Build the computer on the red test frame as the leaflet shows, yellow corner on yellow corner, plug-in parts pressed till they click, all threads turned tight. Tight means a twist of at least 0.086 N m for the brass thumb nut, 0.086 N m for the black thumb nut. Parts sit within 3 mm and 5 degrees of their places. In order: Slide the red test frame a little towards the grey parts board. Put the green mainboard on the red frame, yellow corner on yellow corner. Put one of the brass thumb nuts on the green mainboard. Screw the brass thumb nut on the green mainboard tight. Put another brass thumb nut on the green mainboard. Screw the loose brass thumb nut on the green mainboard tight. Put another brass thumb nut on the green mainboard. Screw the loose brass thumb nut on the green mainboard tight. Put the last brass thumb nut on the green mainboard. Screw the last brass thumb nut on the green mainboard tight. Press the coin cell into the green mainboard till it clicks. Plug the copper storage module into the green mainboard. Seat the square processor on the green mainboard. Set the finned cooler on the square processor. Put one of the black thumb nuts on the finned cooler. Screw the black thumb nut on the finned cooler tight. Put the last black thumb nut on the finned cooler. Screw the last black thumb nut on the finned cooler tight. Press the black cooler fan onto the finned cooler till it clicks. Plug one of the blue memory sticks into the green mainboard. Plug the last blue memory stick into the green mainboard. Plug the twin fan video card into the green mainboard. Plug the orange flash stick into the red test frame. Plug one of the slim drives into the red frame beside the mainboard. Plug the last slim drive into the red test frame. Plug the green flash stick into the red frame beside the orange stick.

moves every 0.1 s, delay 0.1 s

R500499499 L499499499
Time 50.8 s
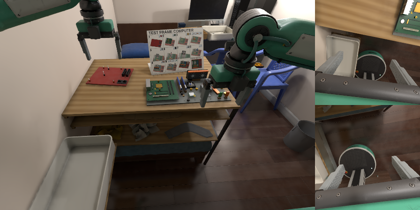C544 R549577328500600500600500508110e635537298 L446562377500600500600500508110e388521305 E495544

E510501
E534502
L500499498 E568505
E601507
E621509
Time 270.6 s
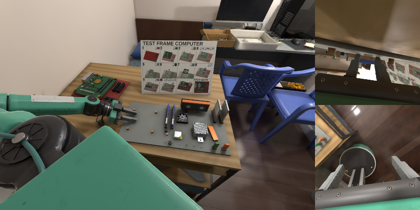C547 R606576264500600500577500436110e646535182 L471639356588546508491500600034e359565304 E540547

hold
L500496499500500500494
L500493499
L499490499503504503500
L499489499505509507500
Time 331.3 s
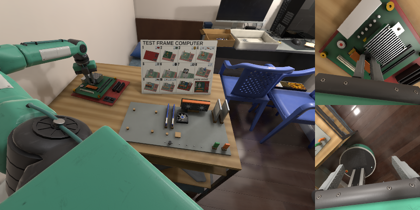C548 R606575264500600500577500436110e646534181 L398631415501600501595499531013e371551328 E540547

hold
hold
hold
L499499497500525500506
L498499497500549501500
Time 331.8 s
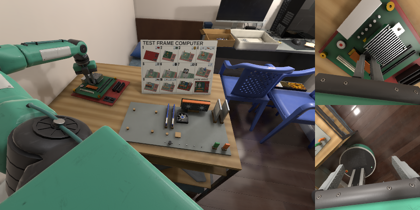C548 R606575264500600500577500436110e646534181 L398631415501600501595499531013e371551328 E540547

L498498498500558501500e499505500
L498498498499558501500
L498498499499558500500
L498498499499553500500
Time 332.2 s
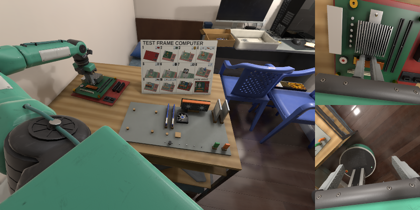C548 R606575264500600500577500436110e646534181 L397631415500600501591500458013e371552327 E540547

L499498499500534500500
L500498498500514500500
hold
hold
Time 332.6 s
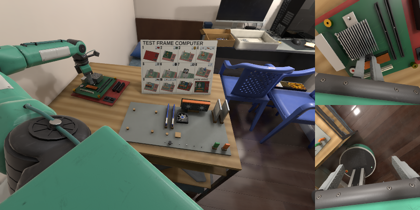C548 R606575264500600500577500436110e646534181 L396631415501600501559500419013e371552328 E540547

L500498499
hold
hold
hold
L500498498500498500510
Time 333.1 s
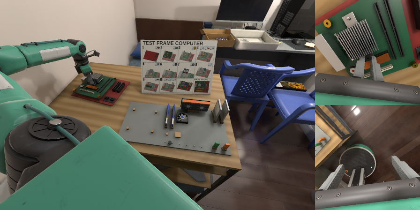C548 R606575264500600500577500436110e646534181 L396631415500600500559500419013e371552328 E540547

L500498497500493500504
L501499497500475500500
L502499497500456500500
L503499497501446500500
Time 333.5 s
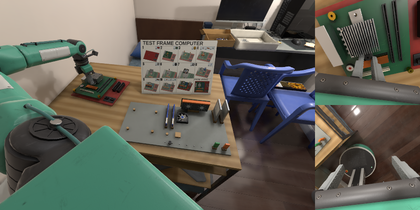C548 R606575264500600500577500436110e646534181 L397631415500600500577500436017e371552328 E540547

L503499498501444500500
L503499498500443500500
L503499499500447500500
L502499499500466500500
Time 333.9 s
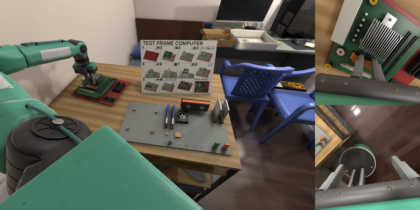C548 R606575264500600500577500436110e646534181 L398631414500600500599500511017e371551328 E540547

hold
hold
hold
L499499499501502500493
L499499500500507500500
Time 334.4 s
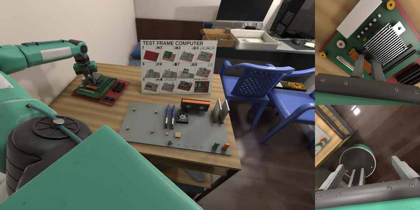C548 R606575264500600500577500436110e646534181 L398631414500600500595500531017e371551328 E540547

L498499499500525500500
L497499500500544500500
L497499500500554500496
L497499500500556500505
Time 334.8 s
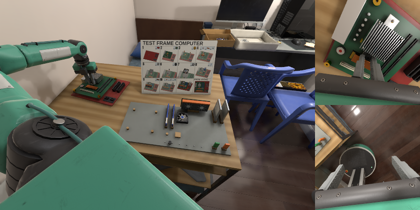C547 R606575264500600500577500436110e646534182 L397631415500600500600500497014e371551328 E540547

L497499501500557500500e500505501
L498499501500553500500
L499499501501534500500
hold
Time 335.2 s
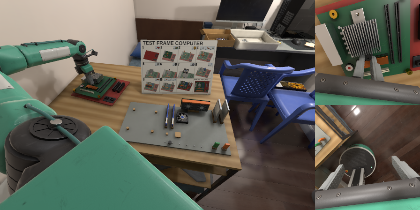C548 R606575264500600500577500436110e646534182 L396631415501600500568499427014e371552328 E540547

hold
L500499499500500501500
hold
hold
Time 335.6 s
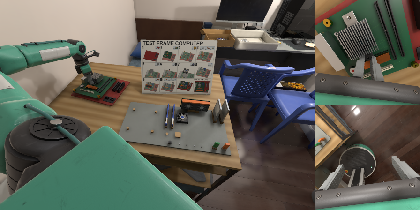C548 R606575264500600500577500436110e646534182 L396631415500600500559500419014e371552328 E540547

L500499499501498500510
L501499499501493500503
L501499498500474500500
L502498497500455500500
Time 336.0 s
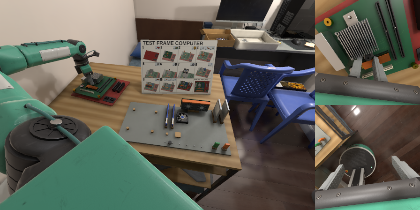C548 R606575264500600500577500436110e646534181 L396631415500600501565500424017e371552328 E540547

L502498497501446500500
L503498498501445500500
L503498499500444499500
L503499499500447499500
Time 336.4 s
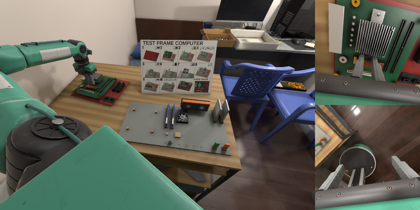C548 R606575264500600500577500436110e646534181 L397631415500600501598500481017e371551328 E540547

L502499499500466500500
hold
hold
hold
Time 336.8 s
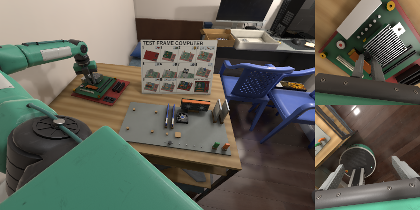C548 R606575264500600500577500436110e646534181 L398631415500600500595500531017e372551328 E540547

L499498498501502500493
L499499498501507500500
L498499498500525500500
L498499498499545500500
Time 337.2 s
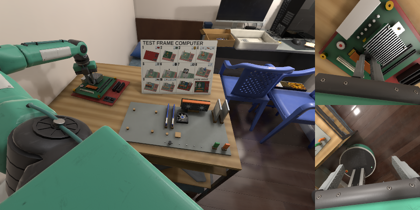C548 R606575264500600500577500436110e646534181 L398631415500600501596499527014e371551328 E540547

L497499499500555500496
L497499499500556500500e499504499
L497499500500556501500
L498499500500552501500
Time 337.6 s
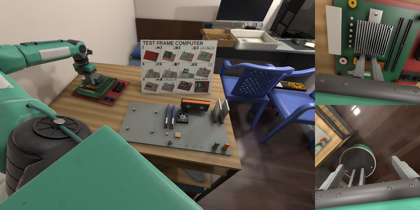C548 R606575264500600500577500436110e646534181 L397631415501600501590499457013e371551328 E540547

L498499500500533501500
L499499499500513501500
hold
hold
